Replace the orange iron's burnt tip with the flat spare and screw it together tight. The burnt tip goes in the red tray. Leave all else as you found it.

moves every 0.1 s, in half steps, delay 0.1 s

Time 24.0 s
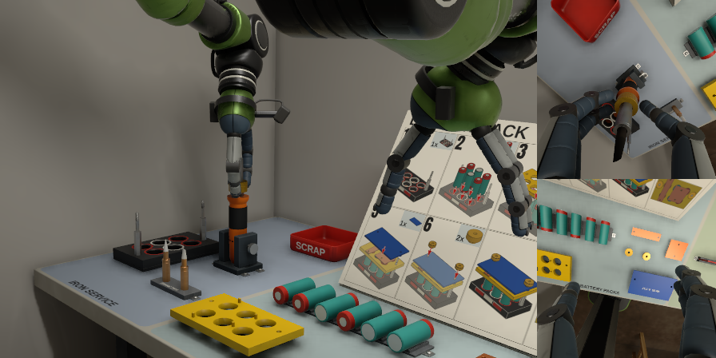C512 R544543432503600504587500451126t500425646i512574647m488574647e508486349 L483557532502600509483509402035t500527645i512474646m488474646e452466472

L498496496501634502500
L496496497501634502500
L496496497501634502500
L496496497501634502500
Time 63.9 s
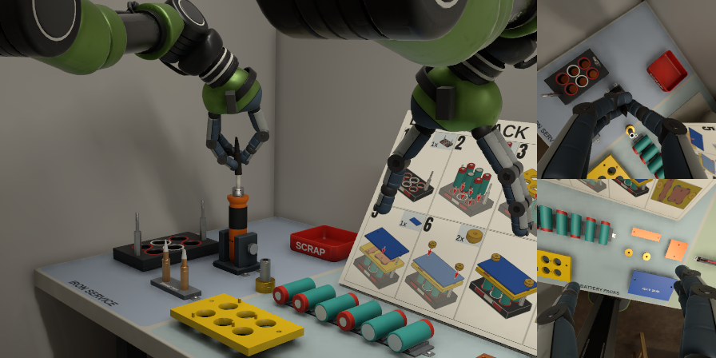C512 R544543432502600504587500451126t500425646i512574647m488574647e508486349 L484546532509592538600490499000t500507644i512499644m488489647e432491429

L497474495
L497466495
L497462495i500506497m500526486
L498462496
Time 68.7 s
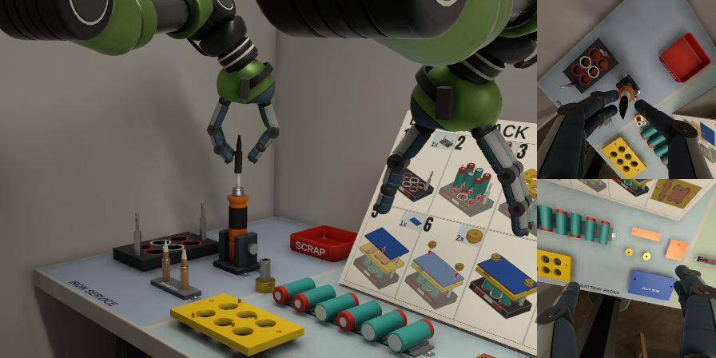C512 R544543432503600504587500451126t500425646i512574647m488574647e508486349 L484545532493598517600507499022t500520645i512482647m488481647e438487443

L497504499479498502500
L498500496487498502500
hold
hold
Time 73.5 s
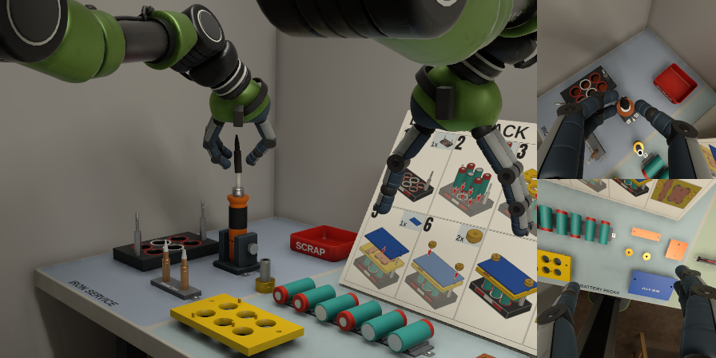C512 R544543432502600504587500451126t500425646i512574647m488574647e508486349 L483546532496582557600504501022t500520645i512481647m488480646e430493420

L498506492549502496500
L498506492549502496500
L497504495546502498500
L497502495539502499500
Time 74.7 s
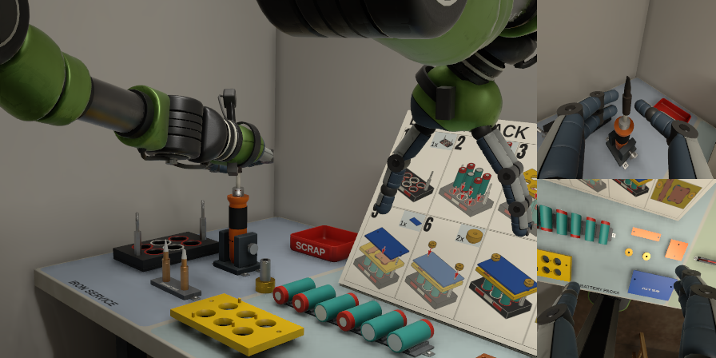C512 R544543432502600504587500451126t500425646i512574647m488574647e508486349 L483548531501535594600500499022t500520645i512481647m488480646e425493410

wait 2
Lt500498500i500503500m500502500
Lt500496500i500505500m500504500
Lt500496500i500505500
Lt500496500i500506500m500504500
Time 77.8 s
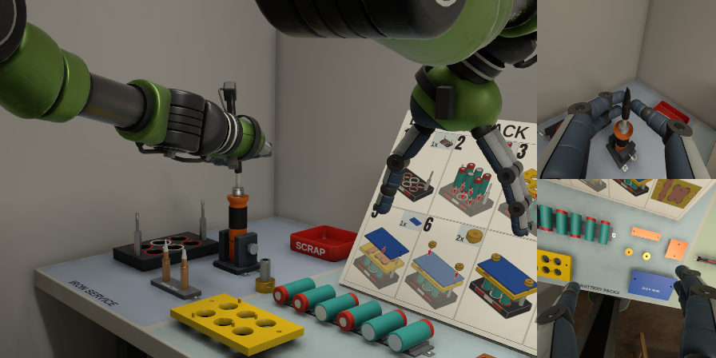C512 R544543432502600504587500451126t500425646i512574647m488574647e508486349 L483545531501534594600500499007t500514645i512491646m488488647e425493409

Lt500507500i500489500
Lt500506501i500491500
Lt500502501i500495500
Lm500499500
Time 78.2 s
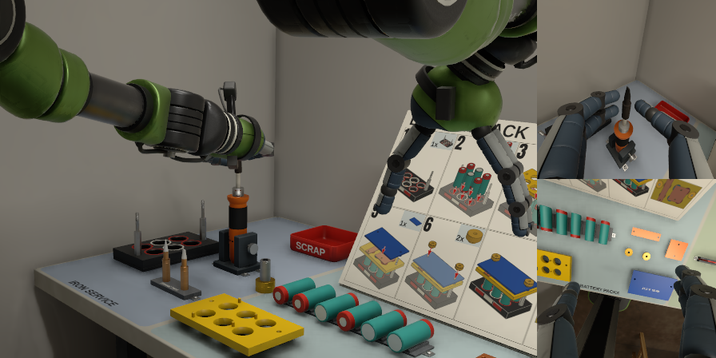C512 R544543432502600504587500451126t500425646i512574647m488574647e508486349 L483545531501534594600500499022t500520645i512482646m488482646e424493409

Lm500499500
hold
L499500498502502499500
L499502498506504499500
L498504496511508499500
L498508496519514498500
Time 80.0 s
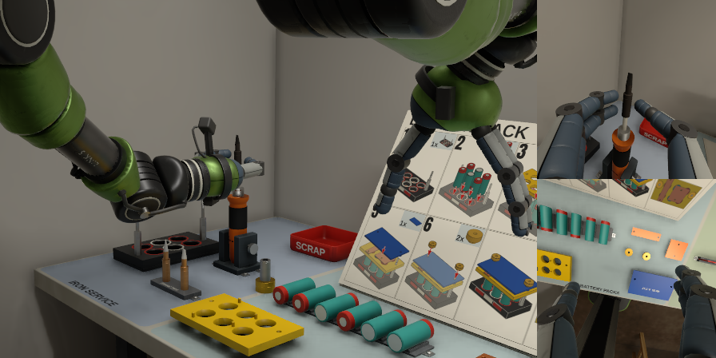C512 R544543432502600504587500451126t500425646i512574647m488574647e508486349 L483549531527500596596500473022t500520645i512481646m488481647e428493420

hold
L500500496t500498500i500501501m500502500
Lt500495500i500504501m500505500
L499500494
L498500496t500495500i500506500m500505500
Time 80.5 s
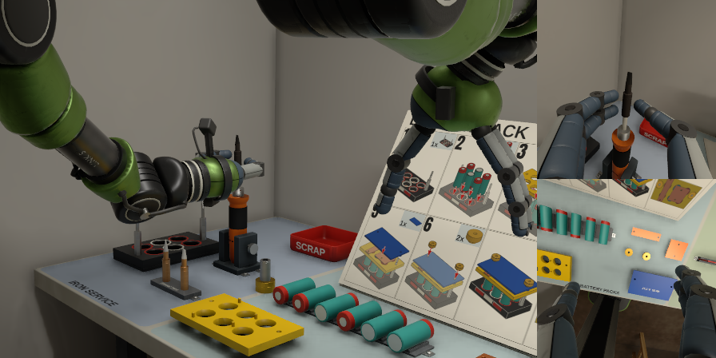C512 R544543432502600504587500451126t500425646i512574647m488574647e508486349 L483549531527500596596500473019t500518645i512482647m488483647e429493420

Lt500495500i500506500m500505500
Lt500495500i500506500m500505500
Lt500500499i500506500m500502500
Lt500494497i500505498m500505498
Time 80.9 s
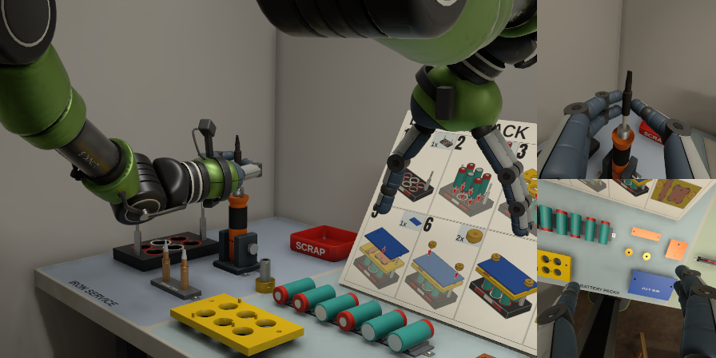C512 R544543432502600504587500451126t500425646i512574647m488574647e508486349 L483549531527500596596500473009t500513646i512487647m488487647e429493420

Lt500482491i500514493m500513494
Lt500472484i500521488m500521489
L501498497496500502500t500470482i500523487m500523488
L498496496492500502500t500472483
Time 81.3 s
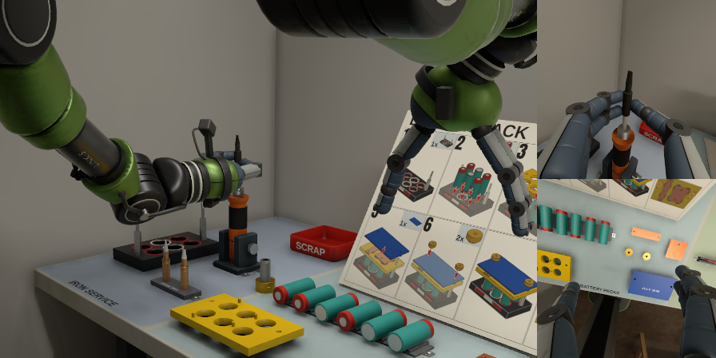C512 R544543432502600504587500451126t500425646i512574647m488574647e508486349 L483549531527500596596500473006t500512644i512489647m488489646e429493420

L498494496490500503500t500473484
L498492496492500502500
L498490496m500523488
L498488496
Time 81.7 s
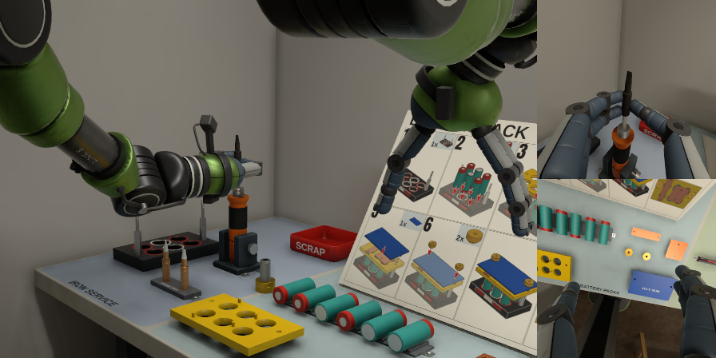C512 R544543432502600504587500451126t500425646i512574647m488574647e508486349 L483549531527504596596500473005t500511644i512489646m488489646e428493418

L498486496
L499486498
hold
hold
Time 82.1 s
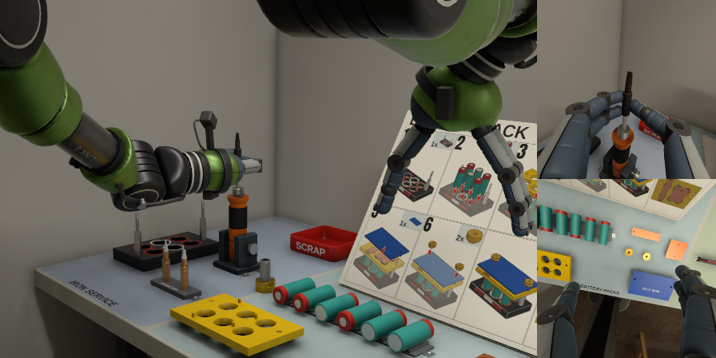C512 R544543432502600504587500451126t500425646i512574647m488574647e508486349 L483548531527506596596500473005t500511644i512489646m488489646e427493416

L498494496500500500500
hold
hold
hold
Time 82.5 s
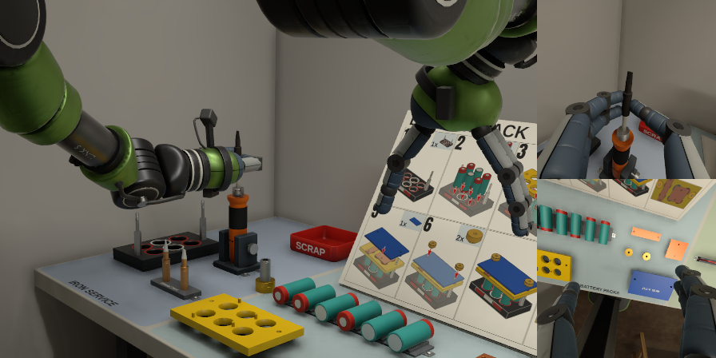C512 R544543432502600504587500451126t500425646i512574647m488574647e508486349 L483547531527506596596500473005t500511644i512490646m488489646e427493416

L498490496t500475486i500521489m500522489
L498482496t500478488i500519490m500520490
L498476496t500479490i500518491m500519491
L498470496t500481491i500517492m500518492
L498474496t500482492i500516493m500517492
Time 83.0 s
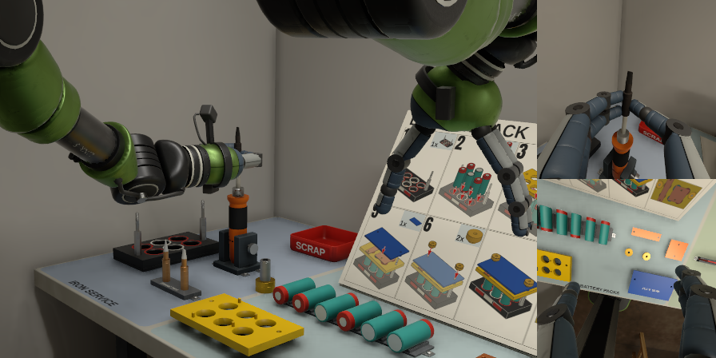C512 R544543432502600504587500451126t500425646i512574647m488574647e508486349 L483545531527506596596500473005t500511644i512489646m488489646e427493415

L498478496i500515493m500516493
L501486497t500482492
Lt500483492m500515493
hold
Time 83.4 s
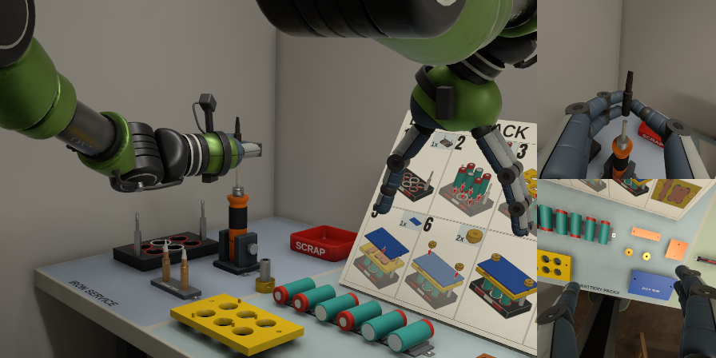C512 R544543432502600504587500451126t500425646i512574647m488574647e508486350 L482542531527506596596500473005t500512644i512489646m488489646e426493412

Li500514494
hold
hold
L502492499498500501500t500485494i500512495m500513495
L508486503495500503500t500486494i500511495m500512495
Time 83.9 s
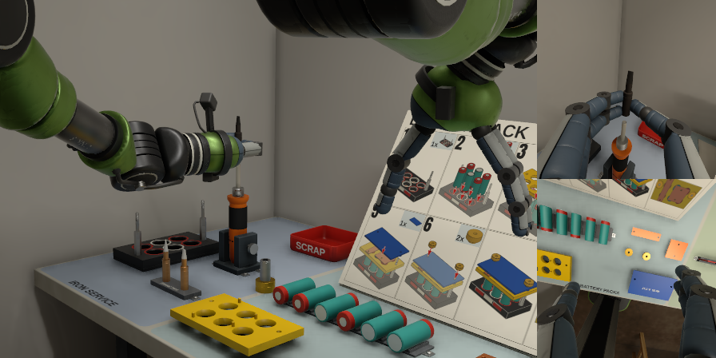C512 R544543432502600504587500451126t500425646i512574647m488574647e508486349 L483542531527506596596500473006t500512644i512490646m488489646e426493412

L521486512485498505500t500487495
L536494518473496509500t500487495i500510496m500511495
L548500526464494513500t500488495
L554504529460494515500i500509496m500510496
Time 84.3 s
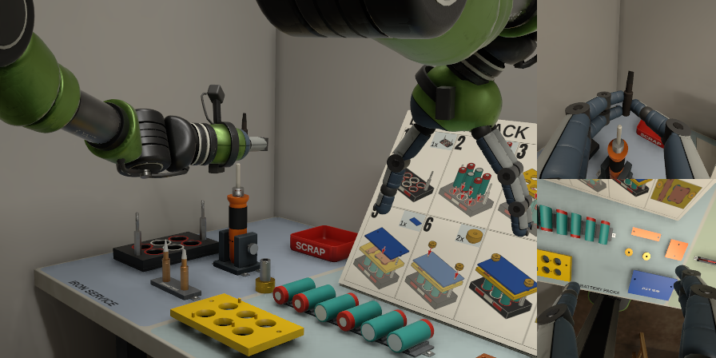C512 R544543432502600504587500451126t500425646i512574647m488574647e508486349 L486540533526514596596500474006t500512645i512490646m488489646e426493412

L558506532458494514500t500488495
L556508533458492514500
L556510533458492514500
L556512533458492514500
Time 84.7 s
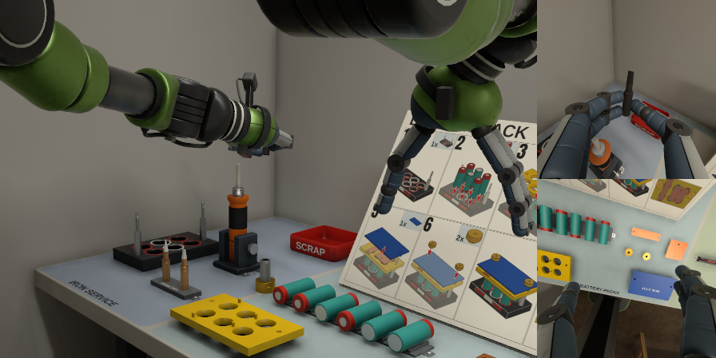C512 R544543432502600504587500451126t500425646i512574647m488574647e508486349 L495542538521538590597503476006t500513645i512490646m488489646e429493419

L556514533456494515500
L556514533456494515500
L556514533456494515500
L555516531456492515500
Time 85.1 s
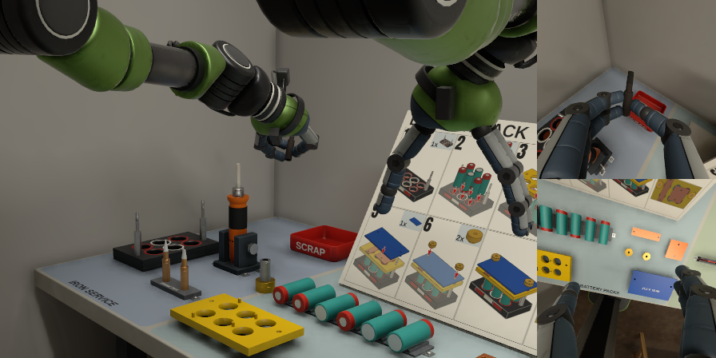C512 R544543432503600504587500451126t500425646i512574647m488574647e508486349 L504545543515557581598505479006t500513645i512490646m488489646e437490431

L554516534456492515500
L556518533456492515500
L553518532458494514500
L550518529460494513500
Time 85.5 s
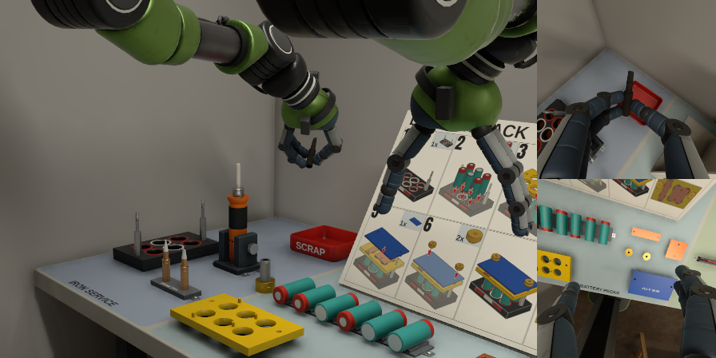C512 R544543432503600504587500451126t500425646i512574647m488574647e508486349 L514549549504578562598509482006t500513645i512490646m488489646e449483447

L539516521468496511500
L526510512478498509500i500508497m500509496
L512506501487498504500
hold
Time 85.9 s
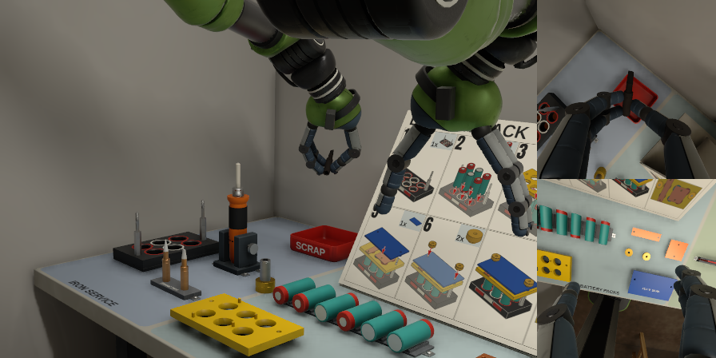C512 R544543432503600504587500451126t500425646i512574647m488574647e508486349 L522553554497589545598512482006t500513645i512490646m488489646e461467465

L500496496
hold
hold
hold
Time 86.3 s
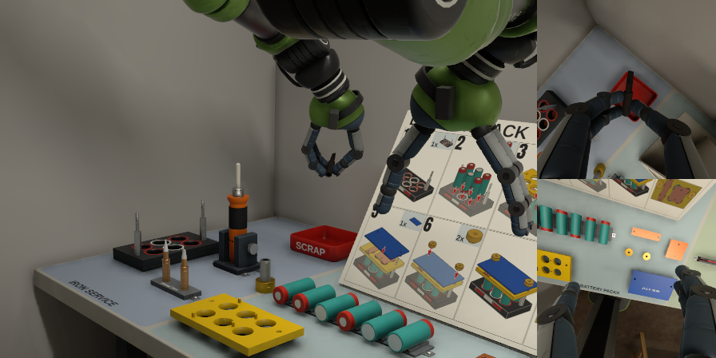C512 R544543432503600504587500451126t500425646i512574647m488574647e508486349 L522554554496590543598513482006t500512645i512489646m488489646e463464468

hold
L498500496
Re504506503 L497504495e505500506
Re504514503 L497510495e504508505
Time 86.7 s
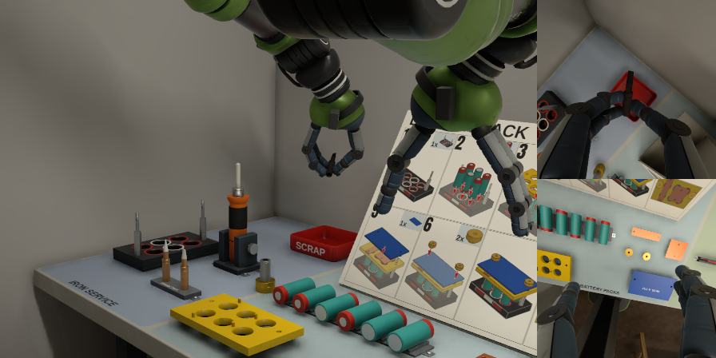C512 R544543432502600504587500451126t500425646i512574647m488574647e508486349 L522554554496590543598513482006t500512645i512489646m488489646e464463468

Re504522505 L497518495e504520503
R499496498e504530505 L498526496e504526505
Re505536506 L500532496e504532505
Re505540506 L500536496e504538505
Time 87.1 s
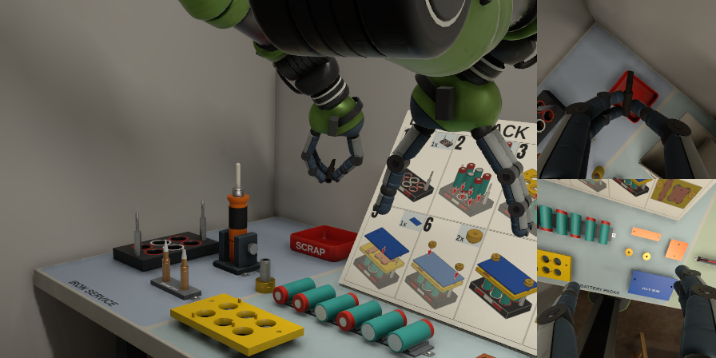C512 R544543432502600504587500451126t500425646i512574647m488574647e508489349 L522557554496590543598513482006t500512645i512489646m488489646e464467468

Re505544506 L500540496e504542503
Re506546508 L497546495e504544505
Re506546508 L497548495e505544506
Re507546510 L498550496e506540508
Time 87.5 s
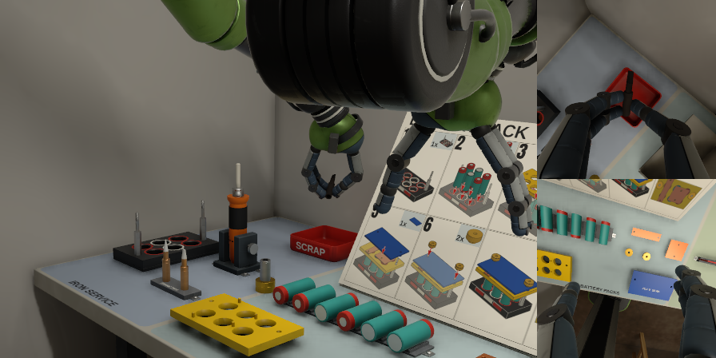C512 R544543432503600504587500451126t500425646i512574647m488574647e509497350 L522565554496590542598513482006t500512645i512489646m488489646e464474468

Re508546512 L498550496e506540508
Re508546512 L498550496e506540508
Re510546511 L498550496e505542506
Re511546513 L498546496e504548503
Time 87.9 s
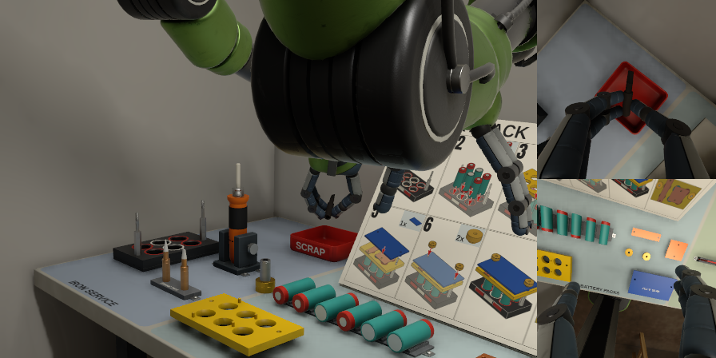C512 R544542432503600504587500451126t500425646i512574647m488574647e509505351 L522574554496590542598513482006t500512645i512489646m488489646e464482469

R500500496e511546513 L498542496e499554498
Re511540513 L497536495e499552498
Re511534513 L497532495e500540500
Re508526512 L497526495e504528503
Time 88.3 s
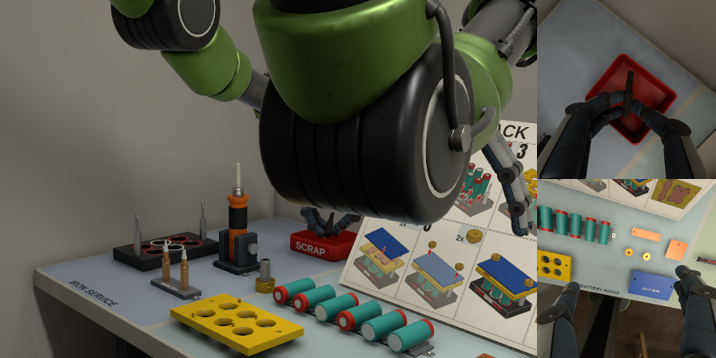C512 R544543432503600504587500451126t500425646i512574647m488574647e511513352 L522582554496590543598512482006t500512645i512489646m488489646e464491468

Re506520508 L500520496e504518505
L500512496e504510505
hold
hold
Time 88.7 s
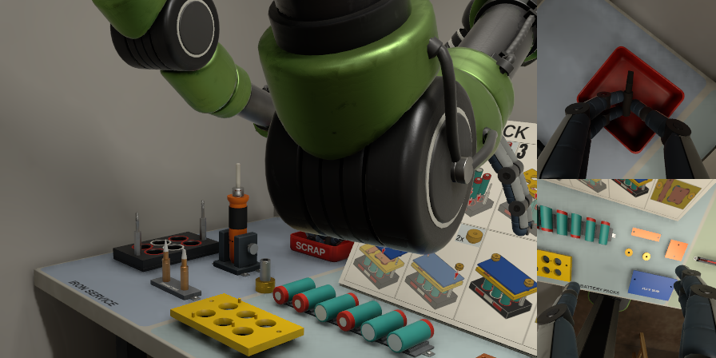C512 R544543432503600504587500451126t500425646i512574647m488574647e511517354 L522586554496590543598513482006t500512645i512489646m488489646e464496468

hold
Lt500491497i500506498m500507498
Lt500497499i500502499m500502499
Lt500501500i500499500m500499500
Lt500502500i500498500m500498500
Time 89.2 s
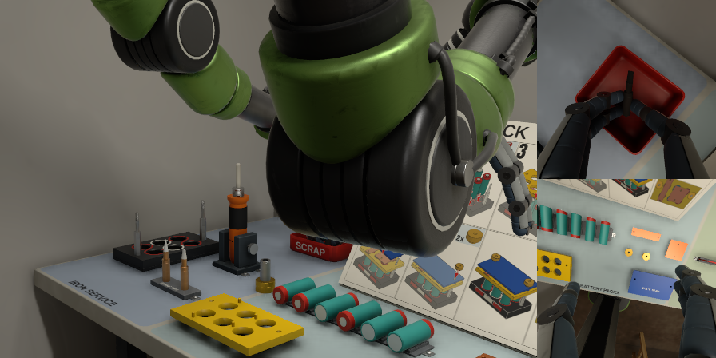C512 R544543432502600504587500451126t500425646i512574647m488574647e511517354 L522587554496590543598512482007t500513645i512489646m488489646e464497468

Lt500503500i500497500m500497500
Lt500504500i500496500m500496500
Lt500504500i500495500m500495500
hold
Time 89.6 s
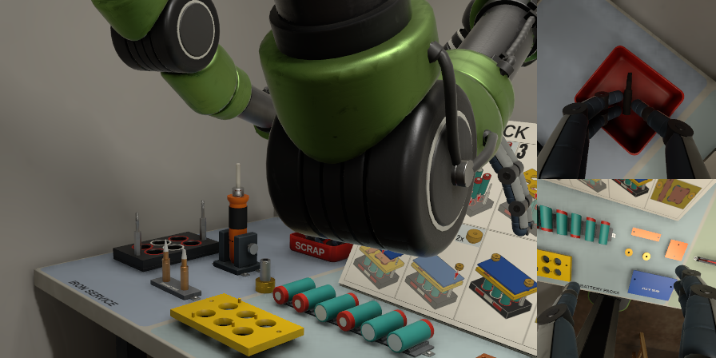C512 R544543432502600504587500451126t500425646i512574647m488574647e511517354 L522587554496590543598512482012t500515645i512487646m488487646e464497468

Lt500502500i500497500
hold
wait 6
L497494495
hold
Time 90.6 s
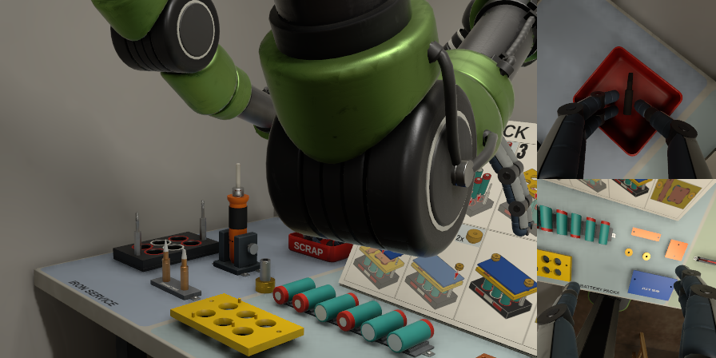C512 R544543432502600504587500451126t500425646i512574647m488574647e511517354 L522587554496590543598512482020t500519646i512482646m488482646e464497468

hold
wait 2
R499500498
L498490496e503488505
L498484496e503482505
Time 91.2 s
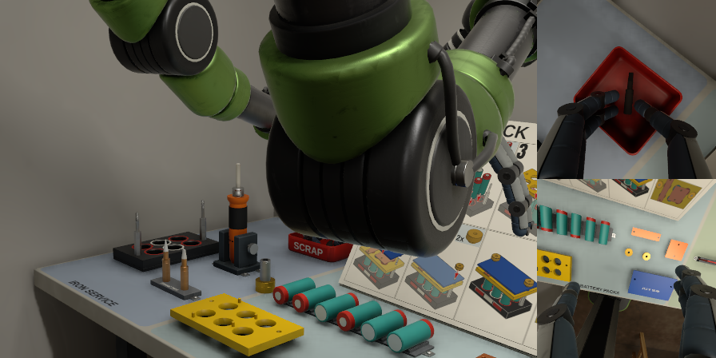C512 R544543432502600504587500451126t500425646i512574647m488574647e511517354 L522587554496590543598513482020t500519646i512482646m488482646e463497468

R498500496e498482496 L498476496e503474505
Re497476495 L497470495e504468505
Re496470493 L497464495e504460505
Re496464493 L498458496e504454505
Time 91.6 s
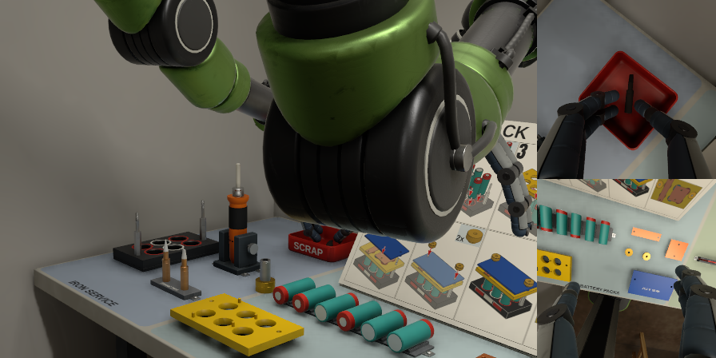C512 R544543432502600504587500451126t500425646i512574647m488574647e511515353 L522584554496590543598512482020t500519646i512482646m488482646e463495468

R500502496e496460493 L498452496e505448506
Re496456493 L498446496e504444505
R501500497e496452493 L498444496e504440505
Re496450493 L497442495e504440505
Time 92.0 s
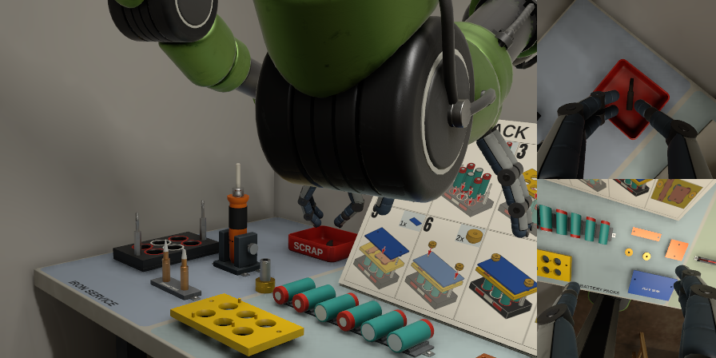C512 R544543432502600504587500451126t500425646i512574647m488574647e510508352 L522576554496590543598512482020t500519646i512482646m488482646e463488468

Re497448495 L497442495e504438505
Re497446495 L498440496e504438505
Re498448496 L498442496e505438506
Re499450498 L498444496e505440506
